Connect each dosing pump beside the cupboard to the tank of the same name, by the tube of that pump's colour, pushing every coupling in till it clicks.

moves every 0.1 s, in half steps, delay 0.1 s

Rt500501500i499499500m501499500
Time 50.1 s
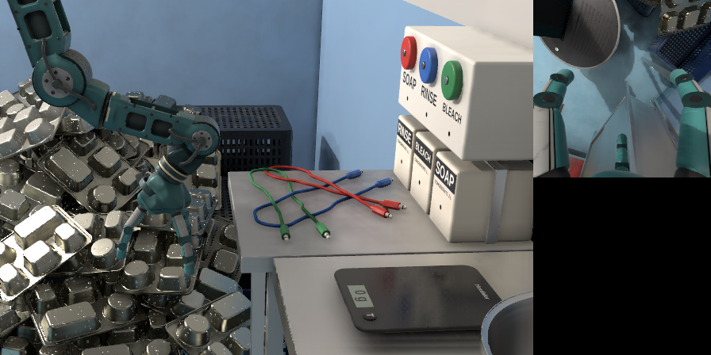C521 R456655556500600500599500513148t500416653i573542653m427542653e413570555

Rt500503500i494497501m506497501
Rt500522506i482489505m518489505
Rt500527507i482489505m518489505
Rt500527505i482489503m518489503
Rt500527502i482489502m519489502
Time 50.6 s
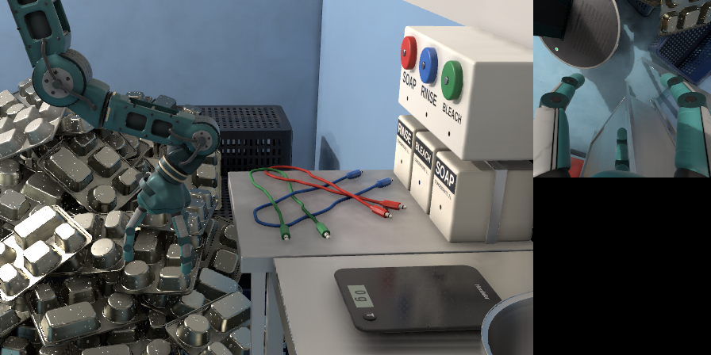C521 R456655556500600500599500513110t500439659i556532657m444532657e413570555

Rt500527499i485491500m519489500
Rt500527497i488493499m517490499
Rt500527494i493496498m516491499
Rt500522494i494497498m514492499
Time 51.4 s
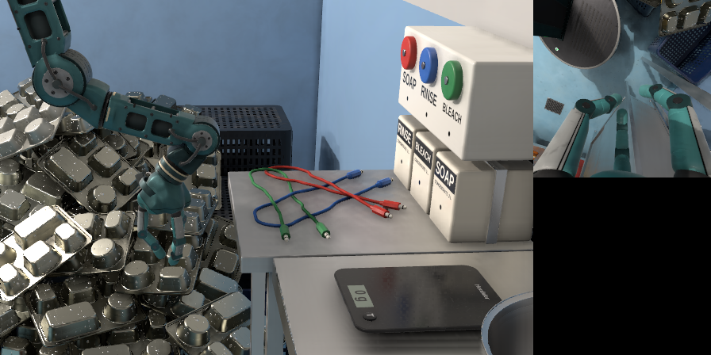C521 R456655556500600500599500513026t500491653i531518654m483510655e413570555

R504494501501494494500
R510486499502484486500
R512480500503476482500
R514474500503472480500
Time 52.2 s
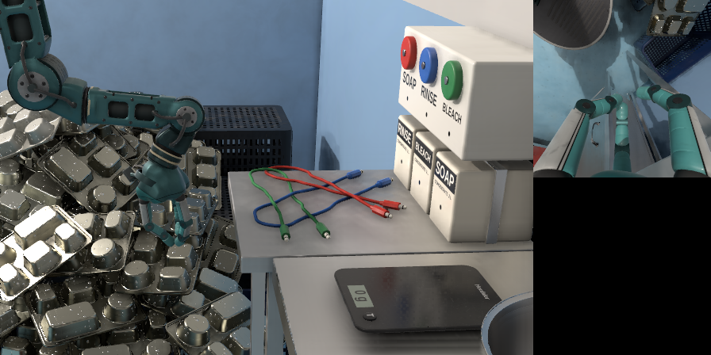C521 R461645557521598506589479541018t500492653i529517652m492505653e399572554

R516450500500470484500
R516448500500470484500
R516448500500470484500
R516448500500470484500
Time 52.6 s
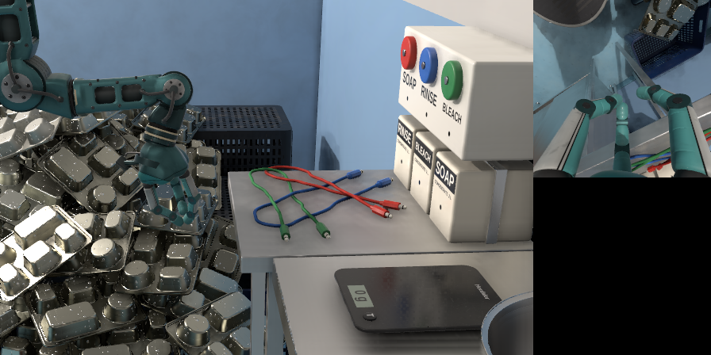C521 R465633557531594513574468559018t500492653i529517652m492505653e394573553

R516450500500470484500
R518452501500470484500
R520454501500470484500
R522456499500472484500
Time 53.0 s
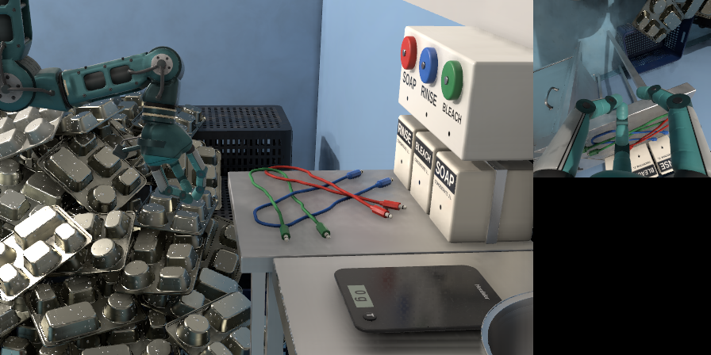C521 R469622557538590521554460574018t500492653i529517652m492505653e391573553

R524456500503472482500
R526458500503472482500
R518470499500478488500
R508488501
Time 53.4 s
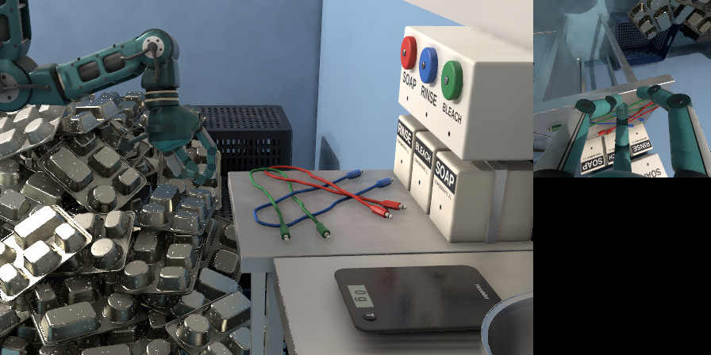C521 R474613558543585531531454583018t500492653i529517652m492505653e391573553

R502498500500498498500
hold
hold
B505500500
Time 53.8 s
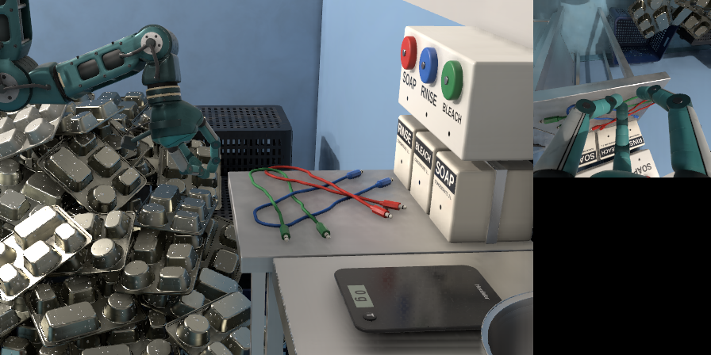C521 R475612558544584532529453584018t500492653i529517652m492505653e391573553

B516500500
B531500500
B544500501
B553500501
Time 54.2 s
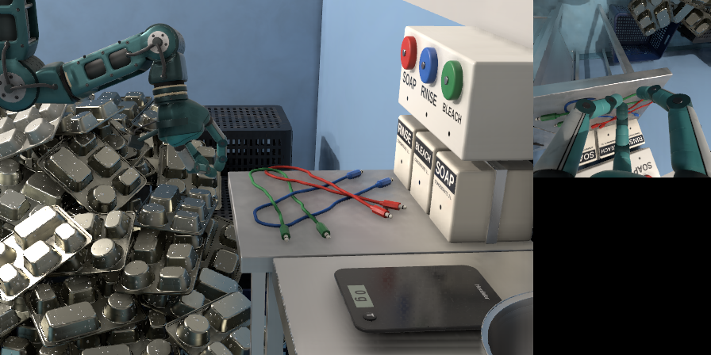C521 R483611559544584532528453583018t500492653i529517652m492505653e403572555

B557500501
B554500500
B547500500
B535500500
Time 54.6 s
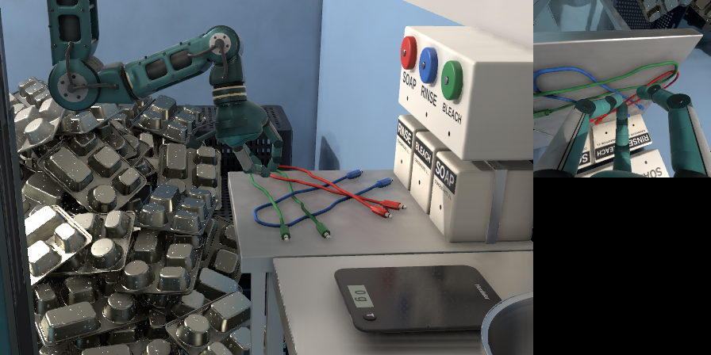C521 R509612562543584532529453584018t500492653i529517652m492505653e426573558

B520500500
hold
hold
hold
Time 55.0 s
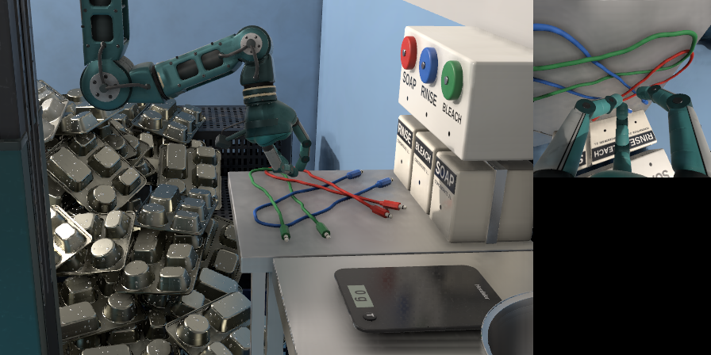C521 R516612563543584532529453584018t500492653i529517652m492505653e431573559

hold
hold
hold
R523496508500498500500
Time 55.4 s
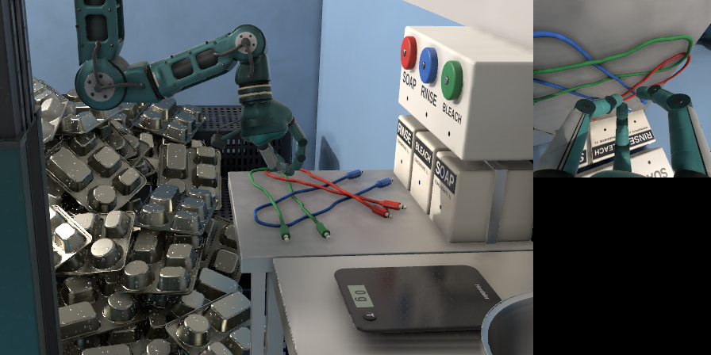C521 R515612563544584532529453584018t500492653i529517652m492505653e431573559

R542490514
R560490519498496500500
R576494522498494502500
R591498528500494502500
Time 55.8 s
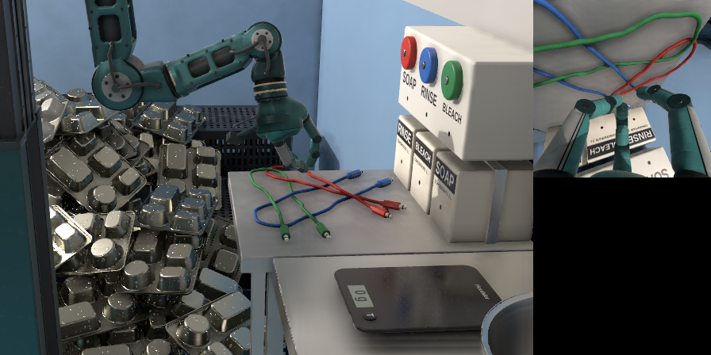C521 R525610566543584533526454585017t500492653i529517652m492505653e445572559

R597502529500494500500
R596506531498494500500
R593510528498494500500
R587518527498494500500
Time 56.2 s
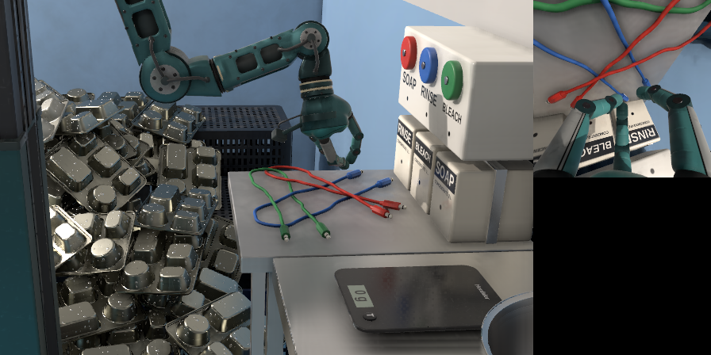C521 R546612573540585534523455586017t500492653i529517652m492505653e465567562

R579524524500494498500
R568524520500496498500
R552518516
R529510508500498500500
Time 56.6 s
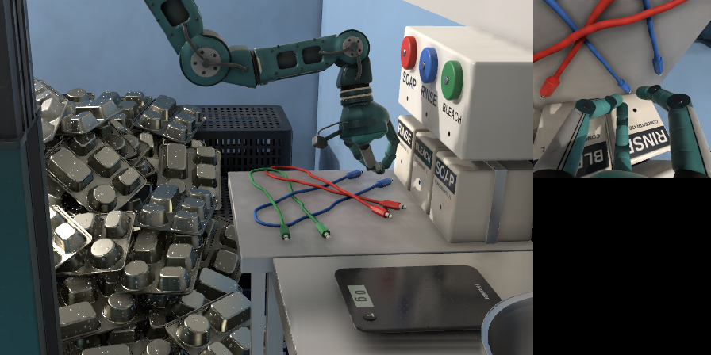C521 R562616578539585535519455587017t500492653i529517652m492505653e479559565

hold
hold
hold
hold
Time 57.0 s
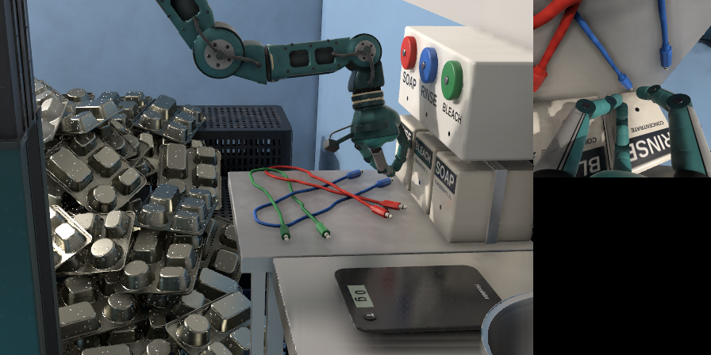C521 R565617579539585536519455587017t500492653i529517652m492505653e480559565

hold
R500518502498502500500
R500532502500504500500
R500530502
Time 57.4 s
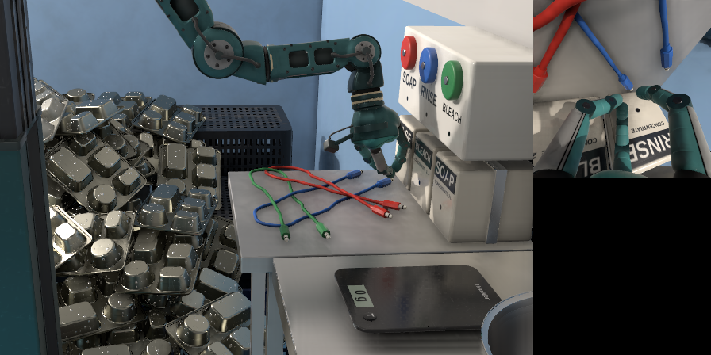C521 R565620579539585535519455587017t500492653i529517652m492505653e480559565

R500522500
R500518500
R500518498
hold
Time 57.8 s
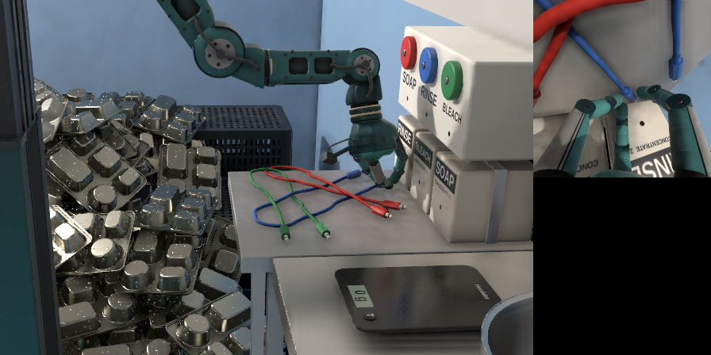C521 R565625579540585535520455587017t500493652i529517652m492505653e481558565

Rt500497501
Rt500494503
Rt500492504
R498508502t500500501i498499500m504498499
R498512500t500502501i496498500m505497499
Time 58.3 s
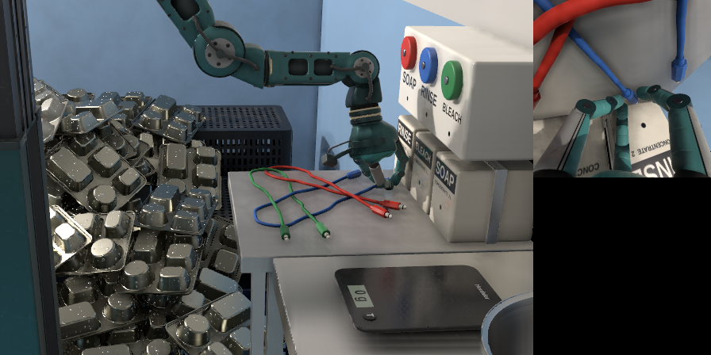C521 R565625579540585535520455587016t500494652i528516652m492505653e481558565

R500514500i496498500
R500514502i496498500
Ri496498500
Ri496498500
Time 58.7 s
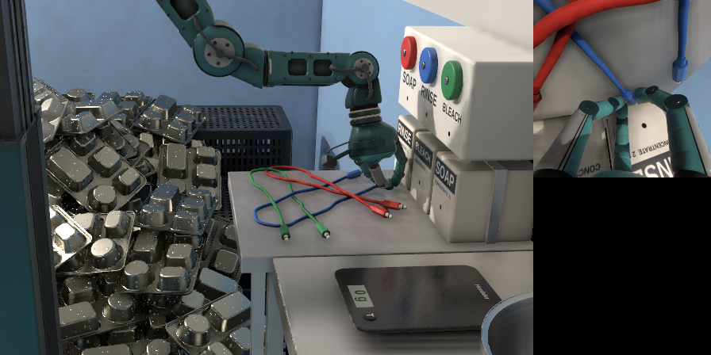C521 R565625579540584535520454587012t500496652i525515652m491505654e481558565

Ri496498500
Rt500504498i493496498m511494494
Rt500514491i480488490m524486483
Rt500523484i469482480m534480470
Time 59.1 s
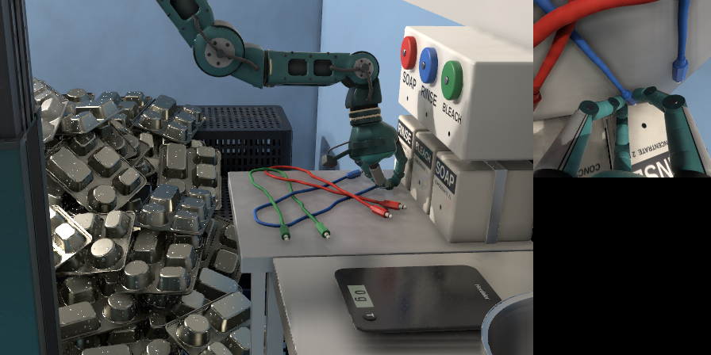C521 R565625579540585535520454587008t500497651i522513652m493504654e481558565

Rt500525482i468481478m536479466
Ri469482479
hold
R498508502
R498494502
R498476502
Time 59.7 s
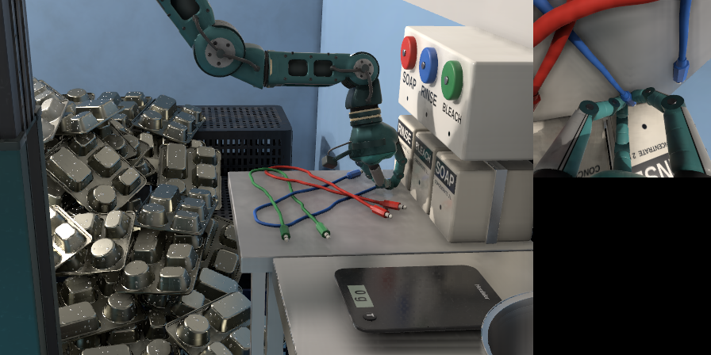C521 R565625579540585535520455587006t500497651i521512651m493504653e481558565

R498454502498504500500t500523484i472484482m533481470
R491444503500510500500t500518489i479488488m527484478
R483450507500520500500t500519488i477487487m529484477
R476462511500528500500t500522485i474485484m531482473
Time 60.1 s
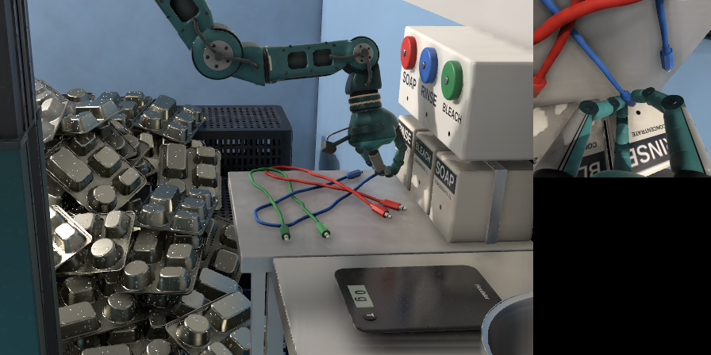C521 R563616579542585532525455586007t500496651i521512651m493504654e478560566

R476474513502532500500t500524483i471483481m534480469
R480482513502534500500t500525482i469482480m535480467
R484492514502534500500
R486504512502534500500
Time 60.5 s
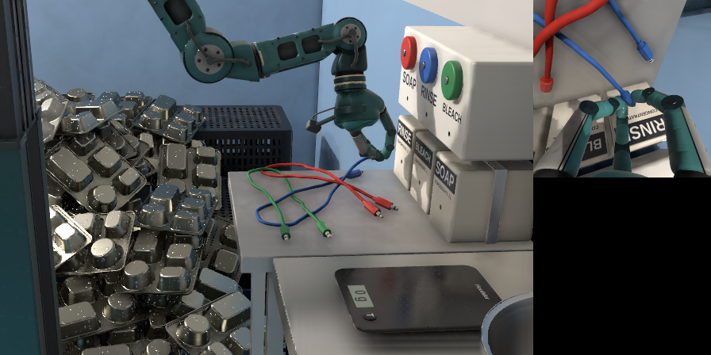C521 R559610582549585522545454576006t500497651i520512651m494504653e474562569

R486516512500534500500
R488524512500532500500
R498526514502528500500
R510522512502522500500
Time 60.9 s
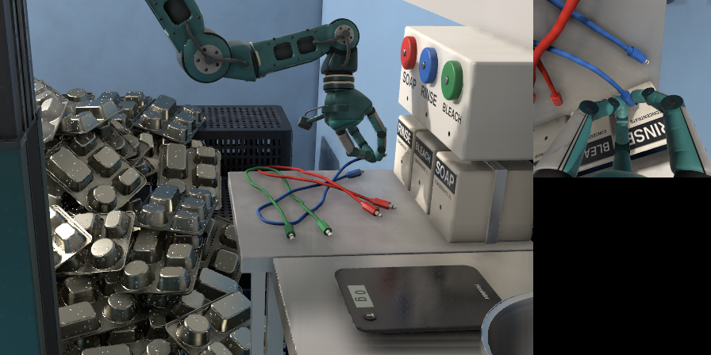C521 R556614584553584509563454563006t500497651i520512651m494504653e474561571

R511512506500512500500t500521486i476486485m530483474
Rt500518488i479488488m527484478
R500500500
hold
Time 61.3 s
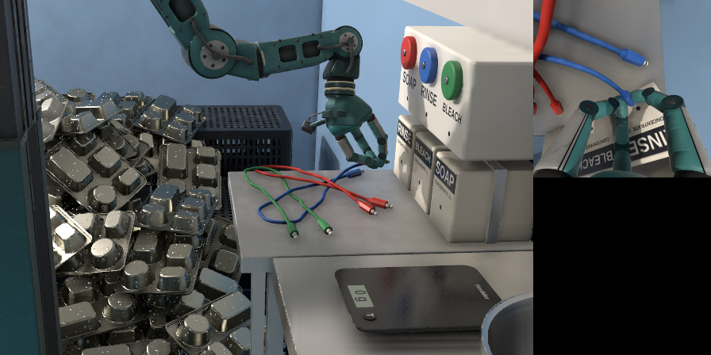C521 R558616585554584505567453557007t500496651i521512651m493504654e476560572

R502500500500500502500
R516498500500500510500
R530496502500500516500
R530496502498500512500t500521486i475486485m530483474
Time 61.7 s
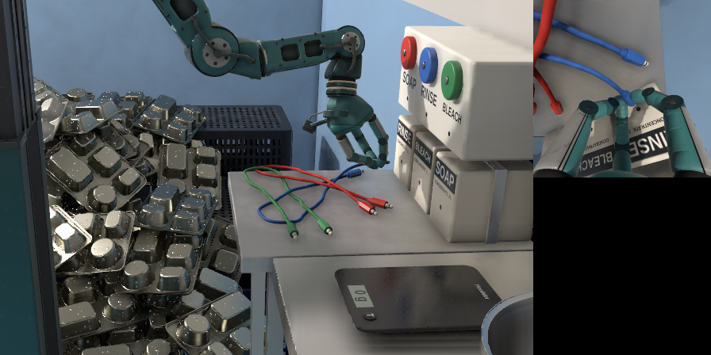C521 R560616585550587505569457557007t500496651i521512651m493504654e482556574

R522498501t500519488i478488488m527484478
R516498502
R514498502
R516498502
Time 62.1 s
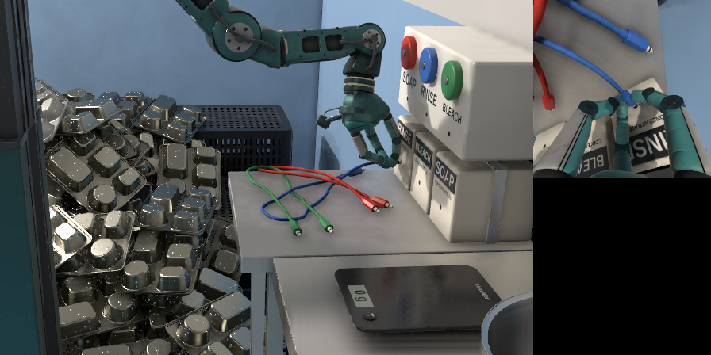C521 R565616586547588505571460558007t500496651i521512651m493504654e488551575

R518498501
R514498500t500521486i475486485m530483474
Rt500524484i472484483m533481471
Rt500526481i470482479m535480466
